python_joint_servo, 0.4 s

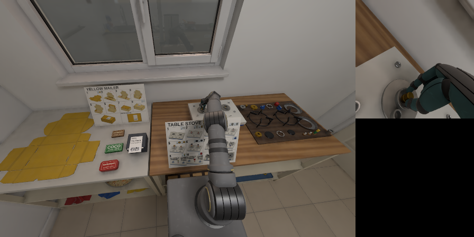R joints 5 67 -22 51 50 34 -45, 694 -119 90, 0 0 -100, 100 5 0, 2, tips 8 28 104, 18 47 106, 5 38 58. Torso joints 583. Base. Head -6 49. Camera 18 151 753, 66 -7 -75, -10 -100 0
arm.servo_j([0.082, 1.172, -0.380, 0.882, 0.872, 0.600, -0.777])
arm.gripper.move(0.002)
arm.move_thumb(0.008, 0.028, 0.104)
arm.move_index(0.018, 0.047, 0.106)
arm.move_middle(0.005, 0.038, 0.058)
torso.move(0.583)
base.move(0.000, 0.000, 0.000)
head.move(-0.099, 0.851)

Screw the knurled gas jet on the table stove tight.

arm.gripper.move(0.000)
arm.move_thumb(0.016, 0.032, 0.103)
arm.move_index(0.014, 0.044, 0.103)
arm.move_middle(0.005, 0.038, 0.057)
